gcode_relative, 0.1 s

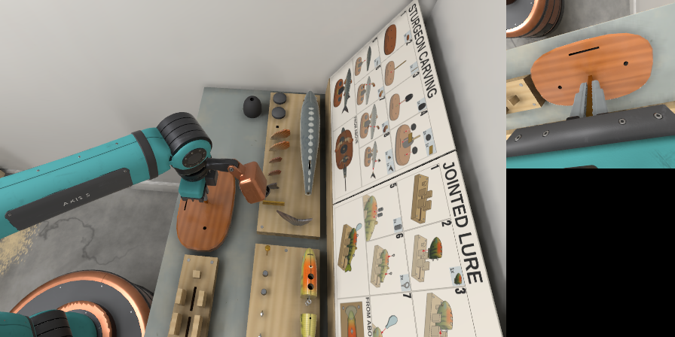R 589 -221 941, 0 0 -100, 89 46 0, 7. Base. Camera 390 -524 1645, 40 30 -87, 56 -83 -3

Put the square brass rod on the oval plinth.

G91 G1 X0.0 Y0.0 Z0.0 A0.0 B0.0 C0.0 S0.2
